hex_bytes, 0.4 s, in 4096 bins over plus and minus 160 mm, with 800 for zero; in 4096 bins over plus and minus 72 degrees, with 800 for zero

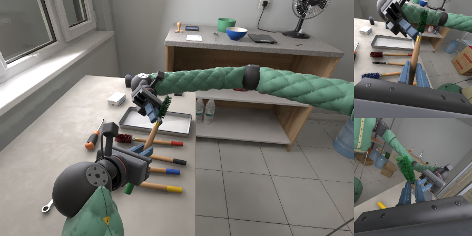R -46 339 449, 31 2 -95, -66 -71 -23, 11. L -68 378 366, 35 41 84, 92 0 -38, 16. Camera 577, 3 59 81, 100 -4 0

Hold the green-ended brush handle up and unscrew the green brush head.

81886B838BEA7FF4AFFFF7FE8067F3801800800FFF
